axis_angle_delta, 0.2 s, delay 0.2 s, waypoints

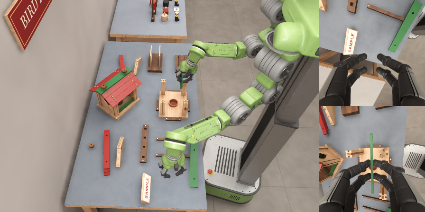R 459 -25 196, 28 -7 -96, -93 -25 -26, 0, tips 18 -7 146, 18 8 146, -18 8 146, -18 -7 146. L 365 544 200, 0 0 -100, -85 -52 0, 23, tips 19 19 146, 18 -19 146, -18 -19 146, -18 19 146. Base. Camera 290 1022 1254, 17 -60 -78, -96 -29 1

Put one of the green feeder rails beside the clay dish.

right position: -3.9 4.7 -1.6; rotation: 0.52 -0.86 -0.01 1.7; thumb: 0.0 1.9 -1.1; index: 0.0 -2.7 -1.6; middle: 0.0 -2.7 -1.5; ring: 0.0 2.7 -1.6
left position: 0.0 -0.1 0.0; gripper: 2.2; thumb: 0.0 0.0 0.0; index: 0.0 0.0 0.0; middle: 0.0 0.0 0.0; ring: 0.0 0.0 0.0
base: 0.0 0.0 0.0
